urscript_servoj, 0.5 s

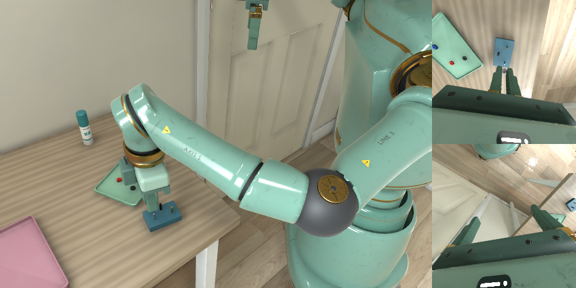R joints 134 16 -87 100 -101 118 -134, 436 -19 1046, 0 0 -100, 0 100 0, 110. L joints 89 48 -64 78 120 -125 99, 610 354 853, 1 0 -100, -48 88 -1, 10. Torso joints 188. Camera 476 762 1366, 3 -76 -65, -100 -8 4
servoj([2.3326, 0.2843, -1.5134, 1.7373, -1.7708, 2.0643, -2.3448]) # right
rq_move(0) # right
servoj([1.5620, 0.8352, -1.1156, 1.3632, 2.0924, -2.1807, 1.7239]) # left
rq_move(231) # left
set_torso([0.188])

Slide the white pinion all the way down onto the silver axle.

servoj([1.5344, 0.8393, -1.1114, 1.3741, 2.0642, -2.1513, 1.7102]) # left
rq_move(255) # left
